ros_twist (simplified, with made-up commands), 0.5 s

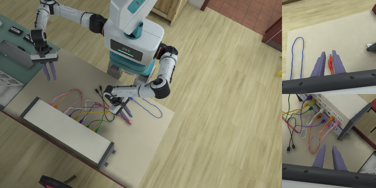R 444 -344 1029, 42 27 -87, 55 -84 0, 24. L 437 171 902, 13 58 -81, 97 -22 0, 24. Base. Camera 760 218 2099, -39 -3 -92, -39 91 13

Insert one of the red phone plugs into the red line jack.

right_twist: {linear: {x: 0.000, y: 0.000, z: 0.000}, angular: {x: 0.00, y: 0.00, z: 0.00}}
right_gripper: {position: 0.024}
left_twist: {linear: {x: 0.000, y: 0.000, z: -0.112}, angular: {x: 0.00, y: 0.00, z: 0.00}}
left_gripper: {position: 0.024}
cmd_vel: {linear: {x: 0.000, y: 0.000}, angular: {z: 0.000}}
